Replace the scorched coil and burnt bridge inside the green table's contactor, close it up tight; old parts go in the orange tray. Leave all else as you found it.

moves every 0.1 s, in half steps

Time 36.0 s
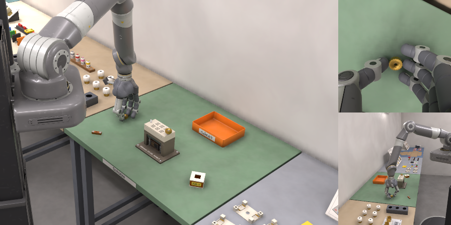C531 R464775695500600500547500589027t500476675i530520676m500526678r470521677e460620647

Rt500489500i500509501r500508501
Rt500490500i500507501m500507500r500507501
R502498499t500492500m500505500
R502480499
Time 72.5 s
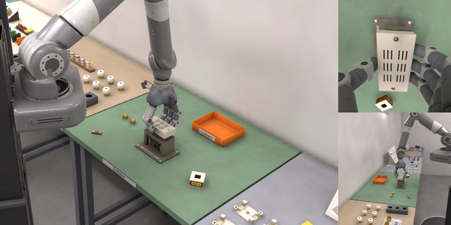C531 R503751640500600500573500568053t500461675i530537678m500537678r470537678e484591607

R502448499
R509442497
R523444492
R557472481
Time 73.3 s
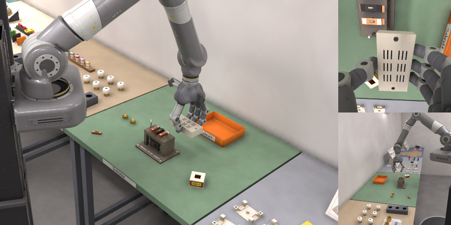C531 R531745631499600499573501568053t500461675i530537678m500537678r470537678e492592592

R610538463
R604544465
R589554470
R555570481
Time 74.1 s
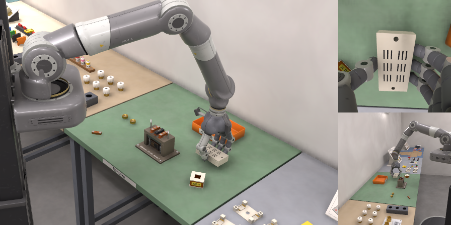C531 R553770623499600500573501569053t500461675i530537678m500537678r470537678e509620586

hold
hold
hold
hold
hold
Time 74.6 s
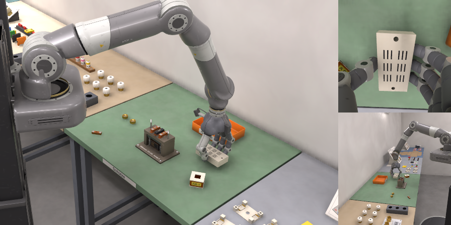C531 R553770623500600500573500569053t500461675i530537678m500537678r470537678e509620587

R498508501
R498518501501500497500
R500522500
R500520500t500509498i500495499m500495499r500494499
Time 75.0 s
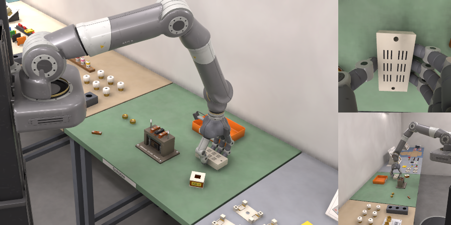C531 R553774623501600500573499569053t500461675i530537678m500537678r470537678e509623587

R499514498t500503500i500498500m500498500r500498500
R499510498t500499500i500501500m500501500r500501500
Rt500498500i500502500m500502500r500502500
Rt500497500i500504500m500504500r500504500
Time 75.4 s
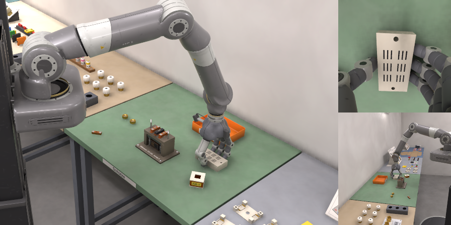C531 R553775623501600500573499569057t500458676i530539678m500539678r470539678e510624588

Rt500496500i500504500m500504500r500504500
Rt500492500i500507500m500508500r500506500
Rt500492500m500508500r500505500
Rm500507500
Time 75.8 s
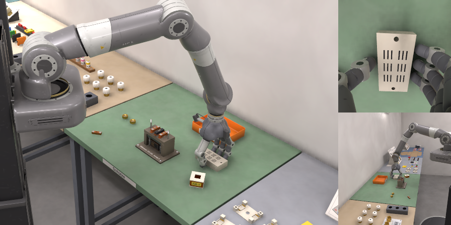C531 R553775623501600500573499569071t500452676i530545678m500546678r470545678e510624588

Rt500499500m500505500
R500492500
R500474500i500501500
R498454501m500498500
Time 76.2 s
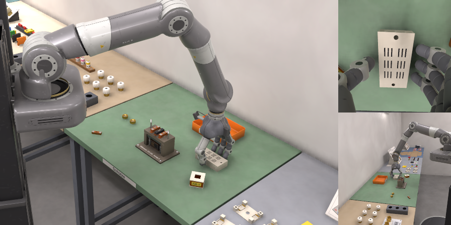C531 R553772623501600500573499569075t500451676i530546678m500549678r470545678e509622587

R494436502m500497500
R477428508r500501500
R449426517500500500500
R422430526
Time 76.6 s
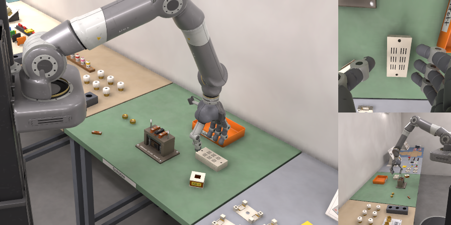C531 R545756626502600501573498569072t500451676i530546678m500547678r470546678e504608587

R407440531500500500500
R400448534502500499500
R400448534
R401448531500500500500
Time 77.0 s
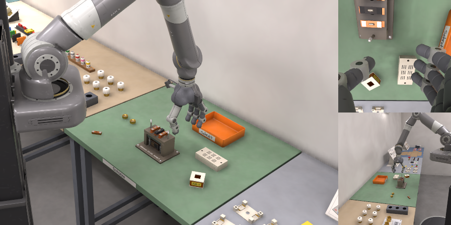C531 R523743633503600502573496569072t500451676i530546678m500547678r470546678e491591593

R401448531500500500500e440442516
R406464529
R420496527503500501500
R445524519
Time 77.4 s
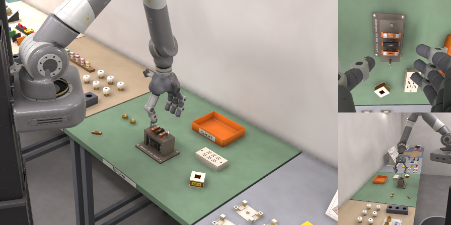C531 R504739640504600503572495569072t500451676i530546678m500547678r470546678e479581599

R475538508
R494532502
R500514500
hold
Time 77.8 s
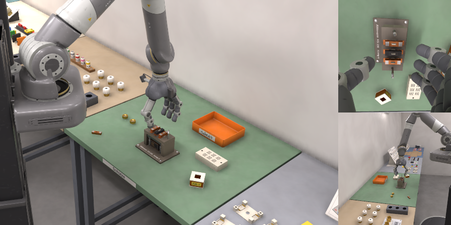C531 R502744640503600503573496569072t500451676i530546678m500547678r470546678e480585603

hold
R502500499
hold
R502500499
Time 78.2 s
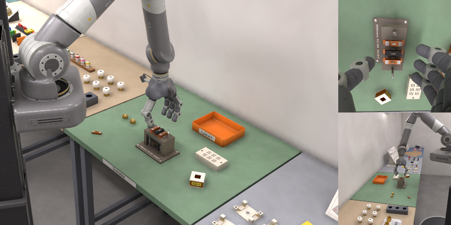C531 R503744640503600503573495569072t500451676i530546678m500547678r470546678e480585603

hold
hold
R500516500
R498534501
R498544501
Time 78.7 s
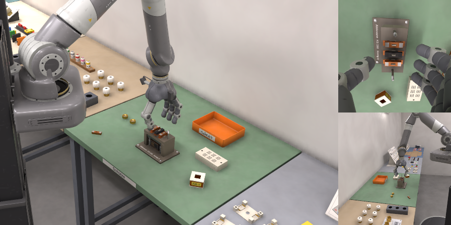C531 R503748640503600503573496569072t500451676i530546678m500547678r470546678e481587605

R500548500
R500550500
R500550500
R500544500
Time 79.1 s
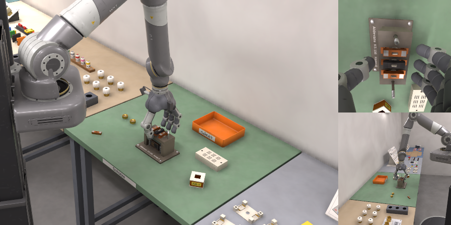C531 R503759640503600503573496569072t500451676i530546678m500547678r470546678e484596612

R500536500t500504500i500496500m500496500r500496500
R499524498t500512500i500488500m500488500r500488500
R499512498t500512500i500488500m500488500r500488500
Rt500512500i500488500m500488500r500488500
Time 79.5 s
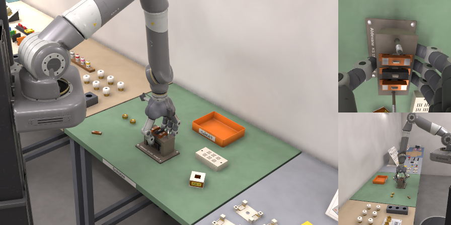C531 R503765640503600503573496569055t500459676i530537678m500538678r470537678e485601615

Rt500501500i500499500m500499500r500499500
Rt500506498i500498499m500498499r500497499
Rt500513496i500494498m500495498r500494498
Rt500517496i500491498m500491498r500491498
hold
R498496501t500517496i500491498m500491498r500490498
hold
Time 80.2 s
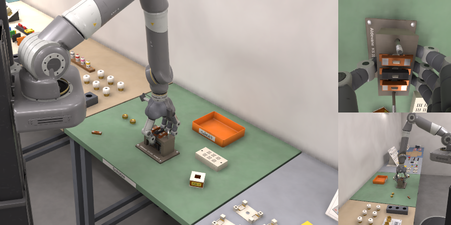C531 R502765640503600503573496569047t500464675i530534678m500534678r470534678e485601615

hold
R500478500
R500458500
R500446500
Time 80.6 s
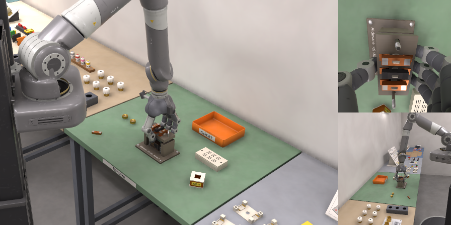C531 R502761640503600503572495569047t500464675i530534678m500534678r470534678e484597613

R498444501
R500440500
R498440501
R491436511
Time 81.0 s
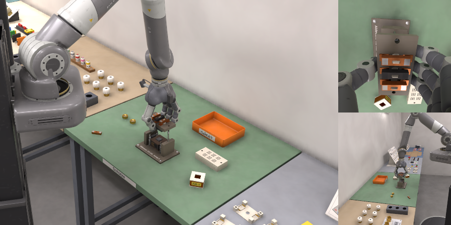C531 R502748640503600503573495569047t500464675i530534678m500534678r470534678e481587606

R479440530
R458468563
R436504591
R428522606
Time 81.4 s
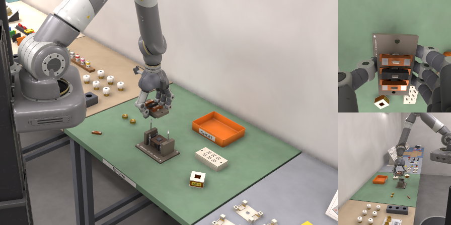C531 R494742653503600504573495569047t500464675i530534678m500534678r470534678e473584611

R428526606
R429524604500498500500e461538572
R429524602e462542568
R432530599e461546566
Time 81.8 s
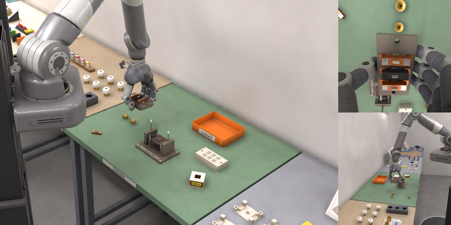C531 R478748677503600502572496569047t500464675i530534678m500534678r470534678e464593628

R439540588e464554563
R460560556e478562554
R483576525e492566545
R497568505e501554529
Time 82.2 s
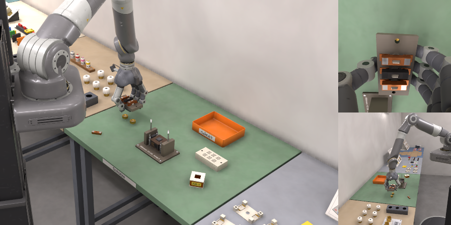C531 R468762691503600502572497569047t500464675i530534678m500534678r470534678e459607641

R502548499
R501522497
hold
hold
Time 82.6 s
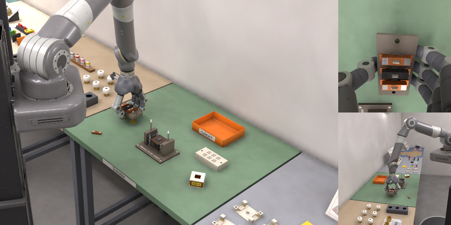C531 R468769691503600503572496569047t500464675i530534678m500534678r470534678e460612644

hold
hold
R499506498
R499516498498498501500
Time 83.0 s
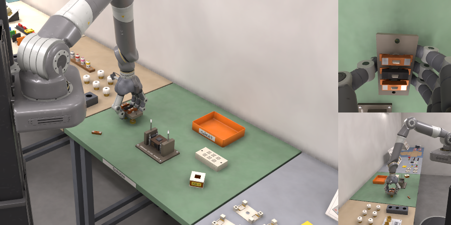C531 R469770691503600503572496569047t500464675i530534678m500534678r470534678e460613644

R499518498
R502518499t500513497i500493499m500494499r500493499
R499514498t500504500i500498500m500498500r500498500
R500506500t500499500i500501500m500501500r500501500
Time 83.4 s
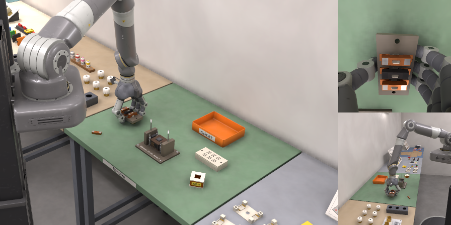C531 R469775691503600502571497570048t500463676i530534678m500534678r470534678e460617645

Rt500498500i500502500m500502500r500502500
Rt500497500i500503500m500503500r500503500
Rt500496500i500504500m500504500r500504500
Rt500492500i500508500m500508500r500509500
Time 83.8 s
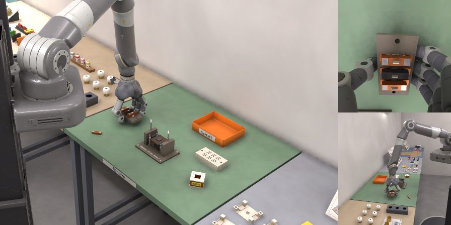C531 R469775691503600502571497570054t500460676i530537678m500537678r470537678e460617645

R499500498
Ri500506500m500506500
R499502498i500503500m500503500
hold
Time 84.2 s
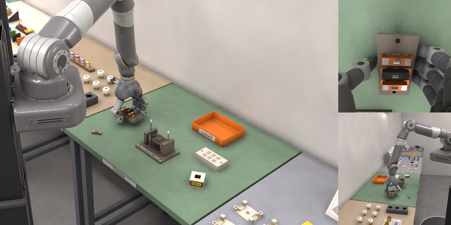C531 R469775691503600502571497570067t500454676i530544678m500544678r470544678e460617645

hold
hold
R500478500
R500454500
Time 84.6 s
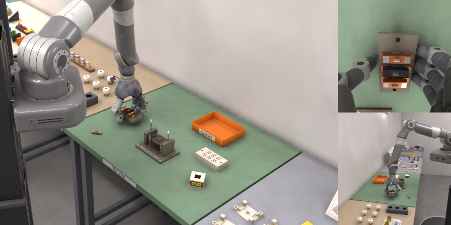C531 R469772691503600502571497570068t500453676i530545678m500545678r470545678e460616645

R501436497
R505428490498500501500t500501500
R523424467t500504500i500498500m500498500r500498500
R543426439499500503500t500501500i500500501m500500501r500499500
